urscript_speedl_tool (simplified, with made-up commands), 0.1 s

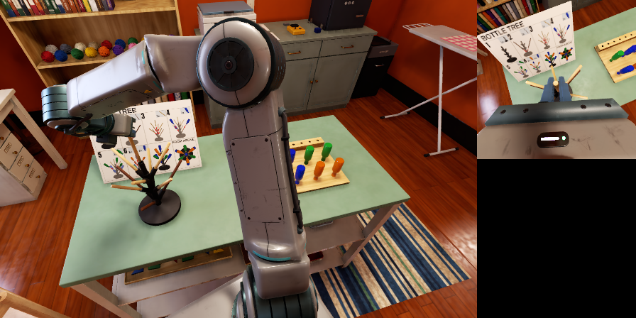R -311 416 513, 4 77 63, 100 0 -7, 9. Base. Head -28 46. Camera 788, 0 71 70, 100 0 0

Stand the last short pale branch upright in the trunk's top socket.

speedl(in_tool([-0.008, -0.001, 0.010, 0.00, 0.00, 0.00]), a=5)
rq_move(237)
set_base([0.000, 0.000, 0.00])
set_head([0.00, 0.00])
